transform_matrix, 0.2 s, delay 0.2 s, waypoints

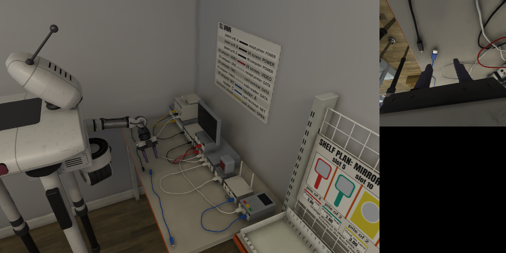R 533 285 877, 10 -42 -90, 98 22 1, 52. Base. Camera 280 -862 1850, 33 77 -55, 92 -39 0
matrix: -0.193 0.976 0.099 0.533 0.882 0.216 -0.418 0.285 -0.429 0.007 -0.903 0.877; gripper: 0.052
base: 0.000 0.000 0.000

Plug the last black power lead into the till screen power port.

matrix: 0.021 1.000 -0.007 0.489 0.904 -0.022 -0.426 0.313 -0.426 0.003 -0.905 0.862
